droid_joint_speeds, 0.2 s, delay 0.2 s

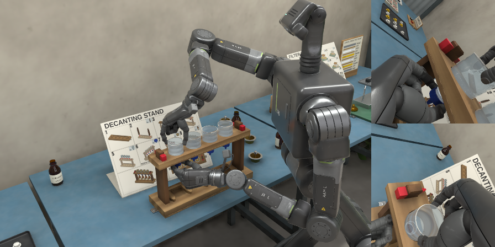R joints 111 18 -105 112 69 -86 110, 441 -24 257, 0 1 -100, 97 -25 0, 32, tips 15 14 124, 16 77 126, 7 45 63, -10 43 56, -22 41 51. L joints -6 7 -32 115 -38 -22 129, 436 -16 166, 55 -83 -1, -83 -55 1, 14, tips 16 -26 124, 17 -65 126, 7 -45 63, -10 -43 56, -22 -42 51. Torso joints 337. Base. Camera 443 1126 910, -3 -89 -45, -100 6 -4

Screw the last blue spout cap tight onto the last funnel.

[0.13, -0.41, -0.21, -0.63, 0.78, -0.35, 1.06, 0.82, 0.000, 0.000, 0.000, 0.000, 0.000, 0.000, 0.000, 0.000, 0.000, 0.000, 0.000, 0.000, 0.000, 0.000, 0.000, 0.01, 0.01, -0.01, 0.02, 0.01, -0.02, -0.01, 1.00, 0.000, 0.000, 0.000, 0.000, 0.000, 0.000, 0.000, 0.000, 0.000, 0.000, 0.000, 0.000, 0.000, 0.000, 0.000, -0.005, 0.000, 0.000, 0.00]
